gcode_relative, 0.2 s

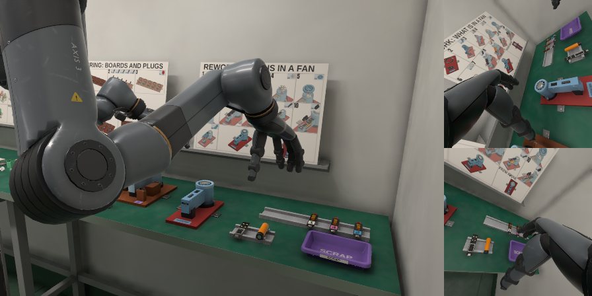R 482 -175 211, 0 1 -100, 96 27 0, 96, tips 17 -13 122, 29 106 123, 6 107 125, -18 107 121. L 371 199 189, 25 12 -96, -94 24 -22, 96, tips 17 13 122, 29 -106 123, 6 -107 125, -18 -107 121. Base. Camera 68 -716 418, 46 86 -23, 88 -47 2

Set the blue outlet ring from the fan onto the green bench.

T2 G91 G1 X-24.5 Y-4.6 Z-20.1 A-4.6 B6.6 C7.5 S96.0
